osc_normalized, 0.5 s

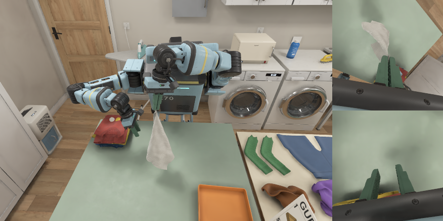R 366 -192 140, 4 31 -95, 100 0 4, 32. L 476 -65 404, 15 -17 -97, 41 -89 22, 2. Base. Camera 1082 24 869, -78 -6 -62, -7 100 -1

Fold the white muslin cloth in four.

[0.000, 0.000, 0.000, 0.000, 0.000, 0.000, 0.42, 0.000, 0.000, 0.000, 0.000, 0.000, 0.000, 0.92, 0.000, 0.000, 0.000]
